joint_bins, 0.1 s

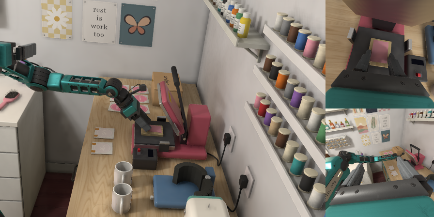R joints 60 28 -9 124 -74 79 -5, 334 -58 530, 5 98 -20, 100 -4 6, 94. L joints 40 36 -27 67 -148 53 16, 662 397 95, 69 9 -72, 12 -99 0, 50. Torso joints 161. Camera 727 -907 869, -1 88 -47, 99 7 11

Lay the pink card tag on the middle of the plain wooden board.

128 128 128 128 128 128 128 255 128 128 128 126 130 126 125 131 128
